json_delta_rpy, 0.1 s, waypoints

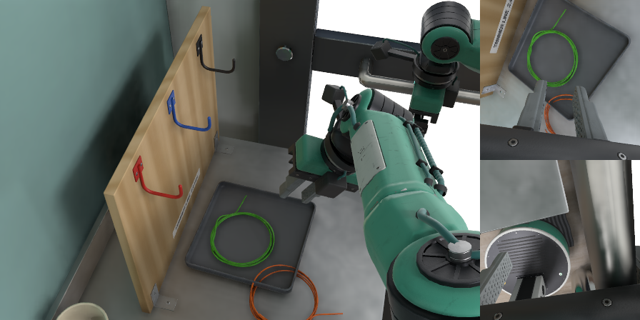R 483 -312 980, 0 1 -100, 0 -100 -1, 110. L 642 -93 1004, 46 0 -89, -84 -34 -43, 29. Camera 530 454 1728, 23 -61 -76, -94 -33 -2

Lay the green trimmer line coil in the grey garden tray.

{"right": {"position": {"x": 0.4, "y": 0.2, "z": 0.5}, "rotation": {"roll": -0.5, "pitch": 0.0, "yaw": 0.0}}, "left": {"position": {"x": -4.1, "y": 0.1, "z": 20.5}, "rotation": {"roll": 0.1, "pitch": 0.3, "yaw": 0.1}}}
